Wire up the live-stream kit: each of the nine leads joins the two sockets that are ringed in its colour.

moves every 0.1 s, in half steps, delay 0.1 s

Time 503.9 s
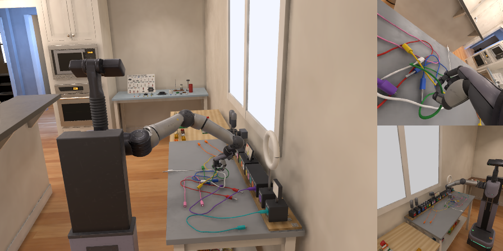C517 R536682623500600500415500552000t514535591i517542592m505536558r492534552e493605610

R544530523r500500498
R541528517m500500497r500500498
R533522513r500500498
R526516508m500501498r500501498
R517510506
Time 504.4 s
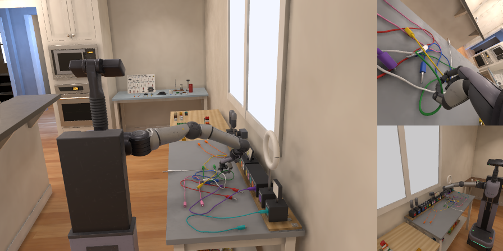C517 R545688627500600499414500551000t514535591i517542592m505536554r492534548e500619602

R511504503m500501499
Rr499501499
hold
hold
hold
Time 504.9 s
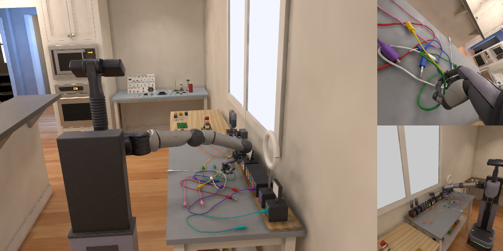C517 R547690628501600500414501551000t514535591i517542592m505538553r491536547e501623599

hold
hold
R495498499
hold
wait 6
Rt502507497i500494497
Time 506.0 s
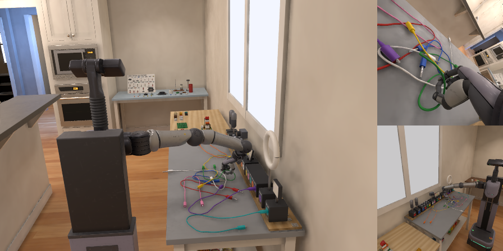C517 R547690628501600500414500551000t514535591i517542592m505538553r491536547e501622599

Rt501500505i498503507m500497509r501498503
Rt496481514i498524515m499505534r500495523
Rt494464512i500534513m498534549r499516549
Rt498462507i502539504m499548541r498547551
Rt500474500i502525498m499542518r498557530
Rt503486497r499536507
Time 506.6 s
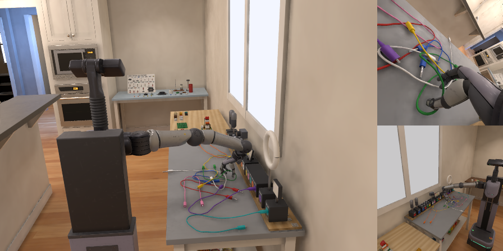C517 R547690628501600500414501551065t510499606i517582606m504572606r490561602e501622599

Rt502493498m500512499r500513499
Rt501495498r500507498
Rt500496499r500506499
Rt500497499
hold
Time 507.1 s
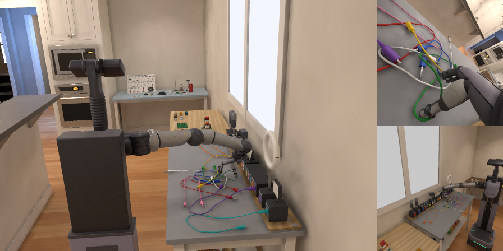C517 R547690628501600500414500551081t513489603i518589604m504589605r489589602e501622599

hold
hold
R496482498t500506502i500497501m500497500r500497500
R495462499t500515502i500489501m500489500r500488500
R491436496500494500500i500488501m500488500
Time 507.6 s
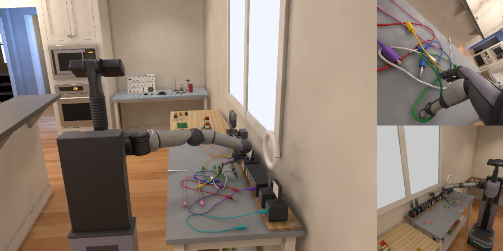C517 R547689628500600500414500551081t513491604i518587605m504587605r489588602e501620600

R486418492500490500500t500511500i500489500m500488500r500489500
R484420489500488500500t500509500i500490500m500488500r500489500
R484432489500488500500t500501500i500499500m500499500r500494500
R485450490500490500500t500506500i500497500m500499500r500494500
R489464493500492500500t500502500i500497500m500497500
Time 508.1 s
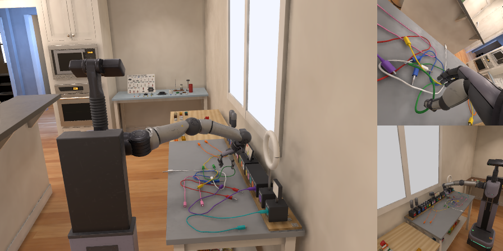C517 R544674626501600500411500545054t513506605i518572606m504572605r489571602e498607605

R492478495t500503500i500497500
Rt499500500i500500499m500499500r500497500
Rt500506499i500497499m500499499r500500499
Rt500500499i500499500m500499500r500501500
Rt500505499i500497500m500497499
Rt500499500i500500501m500499500
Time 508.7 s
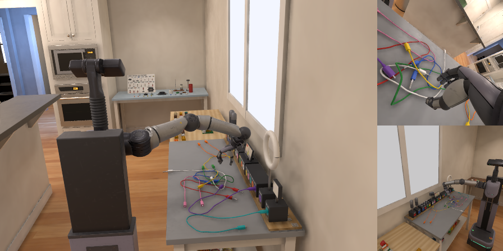C517 R544671626500600500409500542044t513512604i518568605m504568605r489569602e497605606

R496498498498506501500t500508500i500492500m500493500r500491500
R495498491498518501500t500502501i500496500m500496501r500493500
R492498486498534501500t500506500i500497499m500499500r500494500e492470502
R489498478497554502500t500501500i500496500m500497500r500497500e486456504
R487500475497566502500t500504500i500495500m500495500r500495500
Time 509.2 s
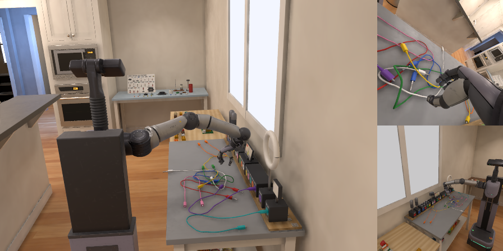C517 R543671624499600499418500557033t513518604i518562605m504564605r489561602e495601606

R486498473495574503500t500504500
R485498472496574505500i500496500m500495500
R487498471496576505500i500498500m500499500
R487500471498576504500t500507498i500496499m500498499
R488498472498576504500t500501500i500499500m500499500
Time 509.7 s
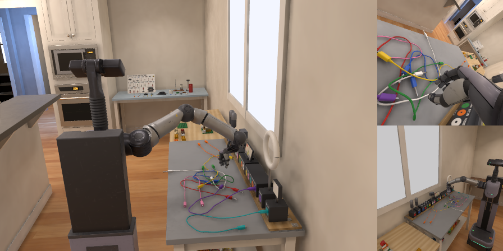C517 R540671618496600498459500591021t513523604i518556605m504558605r489557602e491592608

R487498471499576505500t500504499i500497499m500498499
R487498471499576505500t500499500i500501500m499500500
R487500471500576504500t500499501m499500501
R487500471500574504500i500502501m500500501e476468503
R487500471500574504500
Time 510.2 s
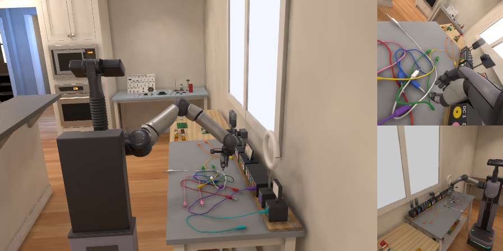C517 R538671612492600501513500599020t513523604i518556605m503557606r489557602e485585610

R487498471501574506500
R487498471501576506500
R484498470503576505500
R484500470502576503500
R484500470502576503500
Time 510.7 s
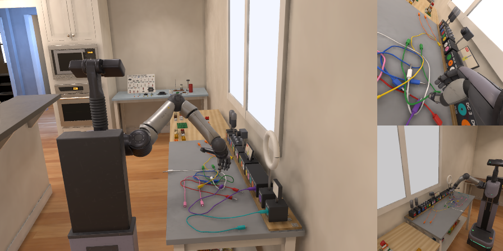C517 R535671606490599508563500578021t513523605i518556605m504556606r489557602e479580612

R487500471504574502500
R487500471504574502500
R486498469504574502500
R484498470504576502500
R482500471505576501500
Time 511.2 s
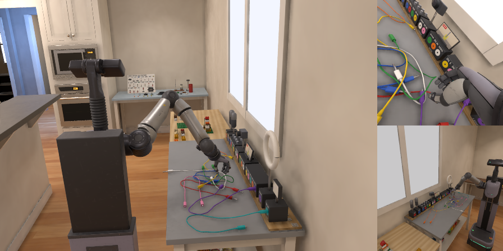C517 R533671600494599515594500534021t513523605i518556605m504556606r489557602e472576614

R484500473505576501500
R485508472504576500500
R486518476503576501500
R487530478502570499500
R489538486500562500500
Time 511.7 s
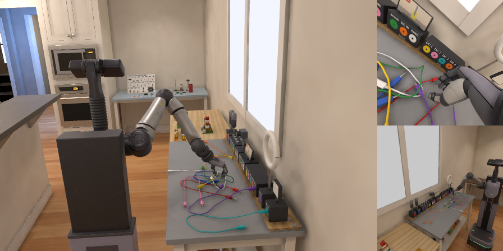C517 R531674595504598519598500479021t513523605i518556605m504556606r489557602e465576618

R491540489500550500500
R494534494500538500500
R495524496500526500500
R495514496500516500500
R496506498500510500500
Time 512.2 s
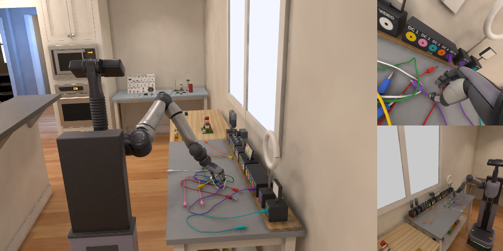C517 R530681593509598517589500454021t513523605i518556605m504556606r489557602e464582622

hold
R498500501
hold
hold
hold
hold
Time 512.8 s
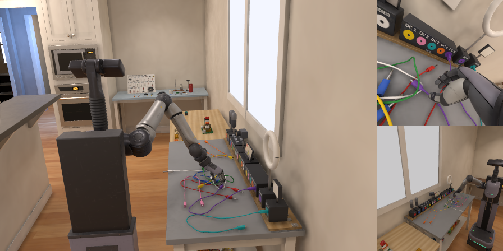C517 R530681593509598517588500452021t513523605i518556605m504556606r489557602e464582623

hold
hold
R500500500
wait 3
R501514506r500499500
R505530513498498501500
R511544526497496502500
R515550533496494500500
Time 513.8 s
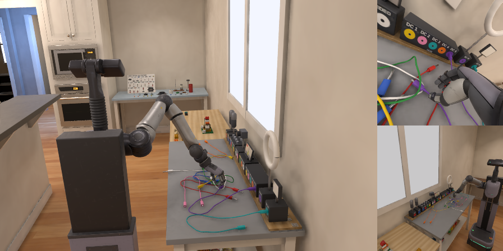C517 R530684595509598517588500452021t513523605i518556605m504556606r489556602e465586624

R513540534
R510528529
R506514525
R503508517
R502504511
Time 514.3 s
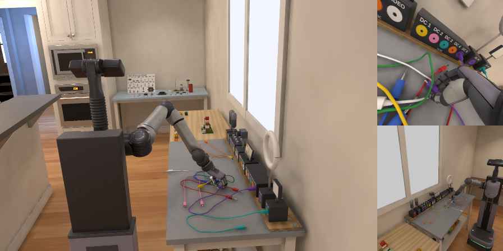C517 R533691601508599515589500454020t513523605i518556605m504556606r489556602e466592627

hold
Rt499500500
Rm500499500
hold
hold
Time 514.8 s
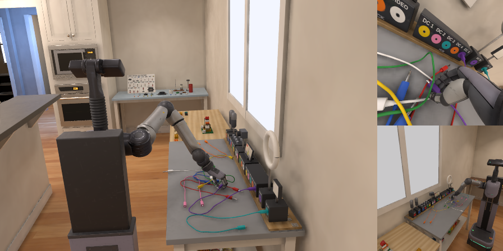C517 R533692602508599515589500454020t512523605i518556605m504556605r489556602e466593627

R498494501t500499500
R499490503500502500500t501499500
R501492506500506500500t501499499
R504498507500508500500
R504502507
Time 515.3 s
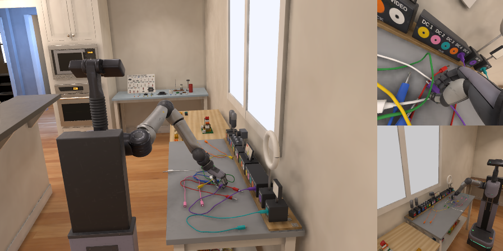C517 R534691603508599515588500452020t512523604i518556605m504555605r489556602e465591627

R502506503
hold
hold
Rt501500501m500501500
hold
hold
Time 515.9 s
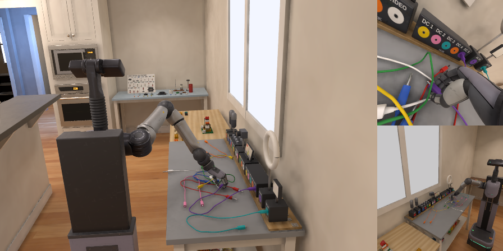C517 R534692603509599515587500451020t513523604i518556605m504555605r489556602e466592627

hold
Rt500505500i500494500m500495500r500494500
R497500499
Rt500505500i500494500m500495500r500494500
Rt500505500i500494500m500495500r500494500
R497498499t500499500i500499500m500495500r500494500
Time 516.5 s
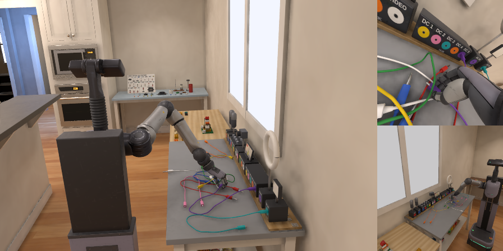C517 R534692603509599515587500451012t513527605i518551606m504552606r489550603e466592627

R497496499t500500499m500494499r500494500
R495486496t501511497i500492497m500496498
R491474489t502522493i499486495m500495497
R487460478t503528488i499483493m500494496
R481454469r501496498e489458486
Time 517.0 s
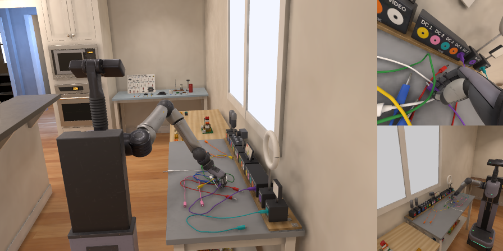C517 R534689602509599515587500451008t513528605i518548606m504549605r489544603e465589626

R480456467e487462487
R484464473e489470490
R489478481t502522491i497486495m500494498
Rt501517494i497489496m500496498r500497499
Rt500512496i497492497m500497499r500498499
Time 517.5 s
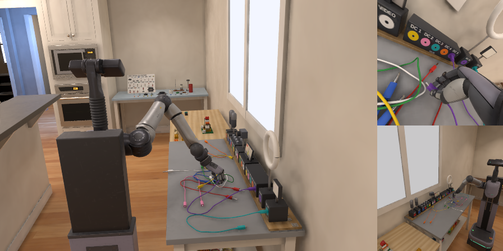C517 R531682597509599515587500451007t514529604i520548606m503549605r490543603e463583624

Rt500509498i498493498
hold
hold
R495480496t500511497
R494464490500502500500t500512496i499492497
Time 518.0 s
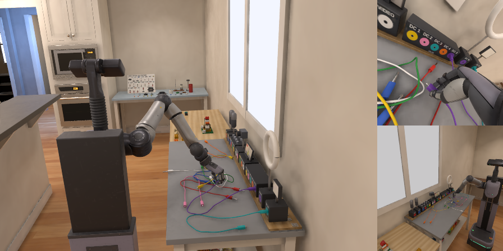C517 R531682597509599515587500451008t513528605i518548606m503548605r489543602e463583623

R500452477500514500500t500513496
R507454461500526500500
R514470433499546498500
R518488410500562496500
R519502393498572497500
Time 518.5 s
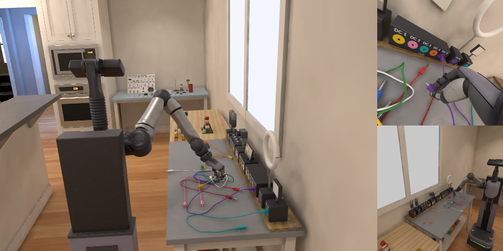C517 R532674589511599513577499437008t513528605i517548606m503549605r489543602e465576618

R518508386498574497500
R519510384498576497500
R517510385498576497500
R515510397498568497500
R513508413497558499500e558520465
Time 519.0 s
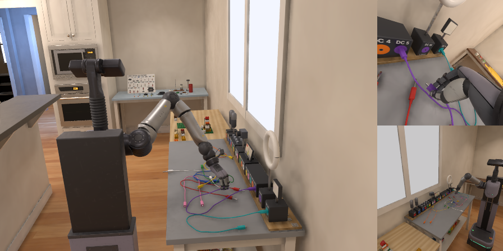C517 R536676567518598505539498408008t513528605i517548606m503549605r489543602e475579614

R511504433497544499500e545516470
R508502451497532499500e534512475
R504500467499520498500
R500500481499512498500
R499500491
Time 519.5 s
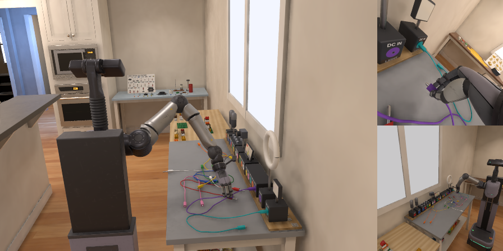C517 R539677553519598497507496400008t513528605i517548606m503549605r489543602e485582608

R500500496
R499498498500502500500
R499498498
hold
hold
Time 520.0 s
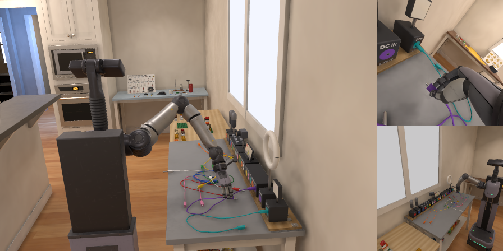C517 R539677552519598497504496400008t513528605i517548606m503549605r489543602e485583608

R519502500499498498500
R542506500500494496500
R568512501499490494500
R583514502500488493500
R592514501500488493500
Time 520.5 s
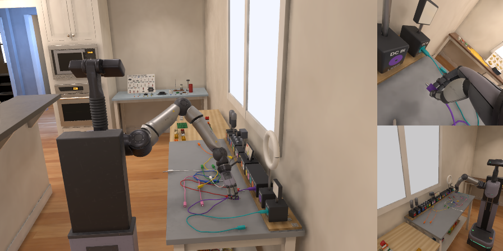C517 R549679552522598497509495400008t513528605i517548606m503549605r489543602e490587606

R591512499499488491500
R577510500500490493500
R562506502
R543502502
R529498501
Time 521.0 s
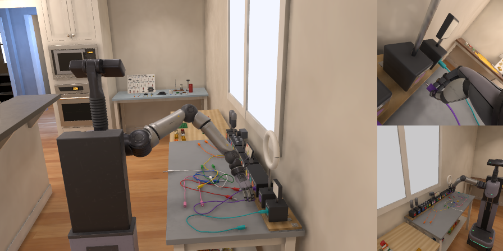C517 R565682552526597499514495401008t513528605i517548606m503549605r489543602e496593601

R514498501
hold
hold
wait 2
R500498500499498498500
R503498501
